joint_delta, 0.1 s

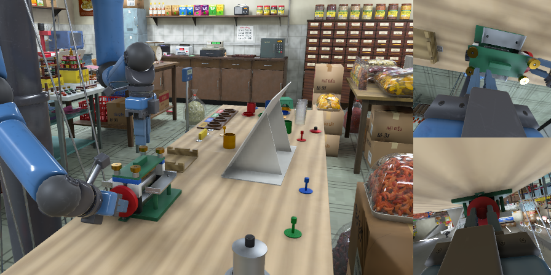R joints 9 5 63 53 -99 59, 376 -87 872, -23 83 -50, -96 -27 0, 24. L joints -30 -11 122 0 -112 46, 318 77 986, -1 1 -100, 27 -96 -1, 14. Torso joints 830. Base. Camera 972 -647 1273, -50 82 -28, 85 53 1

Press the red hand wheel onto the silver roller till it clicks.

R482493505508514509476 L501500500500500499500 B500500500
